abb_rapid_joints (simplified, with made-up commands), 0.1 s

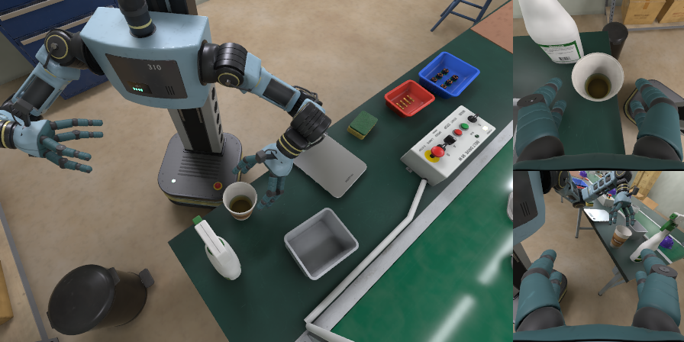R joints 47 41 -22 117 120 -82 35, 370 -53 219, -20 90 -39, 89 33 30, 112, tips 19 -66 131, 19 66 131, -19 66 131, -19 -66 131. L joints -10 55 44 126 98 -97 63, 391 339 129, 44 -52 -73, -76 -64 0, 101, tips 19 59 132, 19 -58 132, -19 -58 132, -19 58 132. Torso joints 492. Camera 650 366 723, -46 -4 -89, -11 99 2
T_ROB_R: MoveAbsJ [46.7,40.7,-22.0,117.0,119.6,-82.5,35.0], v10, fine, tool0;
T_ROB_R: g_MoveTo 111.7;
T_ROB_R: Set_thumb [18.6,-65.8,131.2];
T_ROB_R: Set_index [18.6,65.7,131.2];
T_ROB_R: Set_middle [-18.6,65.7,131.2];
T_ROB_R: Set_ring [-18.6,-65.7,131.2];
T_ROB_L: MoveAbsJ [-9.8,55.0,44.3,125.5,98.5,-96.6,63.1], v10, fine, tool0;
T_ROB_L: g_MoveTo 100.7;
T_ROB_L: Set_thumb [18.6,58.7,131.7];
T_ROB_L: Set_index [18.6,-58.2,131.8];
T_ROB_L: Set_middle [-18.6,-58.2,131.8];
T_ROB_L: Set_ring [-18.6,58.2,131.8];
Set_torso [492.0];

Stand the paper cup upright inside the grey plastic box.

T_ROB_L: MoveAbsJ [-10.8,54.2,38.6,126.7,94.4,-91.6,62.8], v300, fine, tool0;
T_ROB_L: g_MoveTo 95.0;
T_ROB_L: Set_thumb [18.6,56.2,131.6];
T_ROB_L: Set_index [18.6,-55.6,131.7];
T_ROB_L: Set_middle [-18.6,-55.6,131.7];
T_ROB_L: Set_ring [-18.6,55.5,131.7];
